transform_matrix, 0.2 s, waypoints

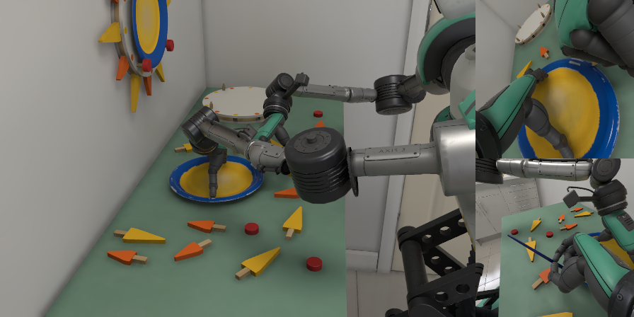R 432 -107 63, -46 47 -75, 66 75 6, 0, tips 18 38 106, 19 54 108, 7 45 62, -10 43 56, -22 42 51. L 593 -134 2, 0 0 -100, -10 99 0, 96, tips 15 36 106, 21 -130 107, 4 -131 107, -13 -131 105, -31 -125 83. Base. Camera 331 878 603, 18 -87 -46, -98 -19 -3
right matrix: -0.590 0.661 -0.464 0.432 0.470 0.748 0.468 -0.107 0.656 0.058 -0.752 0.063; gripper: 0.000; thumb: 0.018 0.038 0.106; index: 0.019 0.054 0.108; middle: 0.007 0.045 0.062; ring: -0.010 0.043 0.056; little: -0.022 0.042 0.051
left matrix: -0.995 -0.102 0.000 0.593 -0.102 0.995 -0.001 -0.134 0.000 -0.001 -1.000 0.002; gripper: 0.096; thumb: 0.015 0.036 0.106; index: 0.021 -0.130 0.107; middle: 0.004 -0.131 0.107; ring: -0.013 -0.131 0.105; little: -0.031 -0.125 0.083
base: 0.000 0.000 0.000

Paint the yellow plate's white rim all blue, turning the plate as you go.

right matrix: -0.600 0.645 -0.473 0.436 0.455 0.762 0.462 -0.112 0.658 0.062 -0.750 0.062; thumb: 0.020 0.058 0.095; index: 0.026 0.030 0.080
left matrix: -0.995 -0.101 -0.002 0.593 -0.101 0.995 -0.005 -0.133 0.002 -0.005 -1.000 -0.002; thumb: 0.014 0.035 0.107; index: 0.021 -0.129 0.107; middle: 0.004 -0.131 0.108
